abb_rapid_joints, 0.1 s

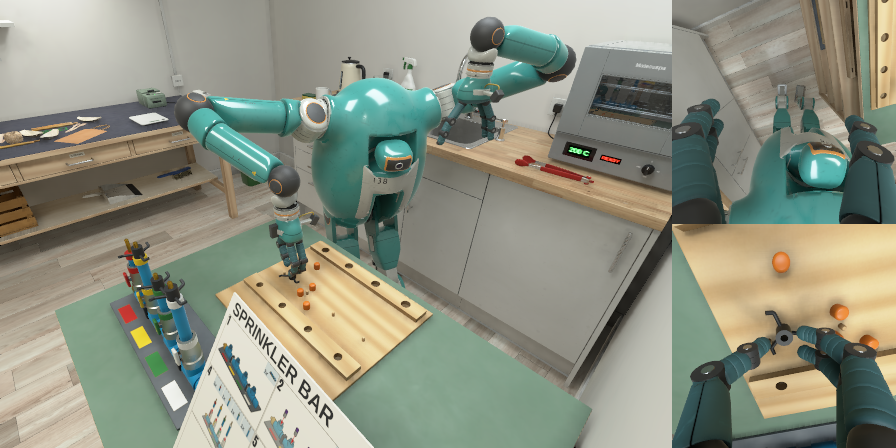R joints 54 102 -57 126 89 -67 29, 343 -389 47, 5 0 -100, 97 22 5, 27, tips 0 -23 145, 12 21 146, -12 22 146. L joints 121 61 -64 114 -56 101 -3, 325 97 332, 0 0 -100, 0 -100 0, 126, tips 0 75 145, 12 -74 147, -12 -74 147. Torso joints 470. Base. Camera 1057 -547 635, -79 31 -53, 36 93 2
T_ROB_R: MoveAbsJ [54.1,102.3,-57.3,126.3,89.3,-67.1,28.9], vmax, fine, tool0;
T_ROB_R: g_MoveTo 27.4;
T_ROB_R: Set_thumb [0.0,-22.9,145.2];
T_ROB_R: Set_index [11.5,21.3,146.2];
T_ROB_R: Set_middle [-11.5,21.9,146.2];
T_ROB_L: MoveAbsJ [121.3,60.5,-63.6,114.2,-55.5,101.2,-3.1], vmax, fine, tool0;
T_ROB_L: g_MoveTo 126.1;
T_ROB_L: Set_thumb [0.0,75.1,145.4];
T_ROB_L: Set_index [11.5,-74.0,146.6];
T_ROB_L: Set_middle [-11.5,-74.0,146.6];
Set_torso [470.0];
Set_base [0.0,0.0,0.0];

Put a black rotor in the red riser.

T_ROB_R: MoveAbsJ [54.1,101.9,-58.2,126.6,88.0,-66.2,29.7], vmax, fine, tool0;
T_ROB_R: g_MoveTo 20.8;
T_ROB_R: Set_thumb [0.0,-18.9,145.2];
T_ROB_R: Set_index [11.5,17.8,146.2];
T_ROB_R: Set_middle [-11.5,18.4,146.1];
T_ROB_L: MoveAbsJ [122.1,60.7,-63.1,114.3,-55.1,101.6,-2.7], vmax, fine, tool0;
Set_torso [466.7];
Set_base [0.1,0.0,0.0];
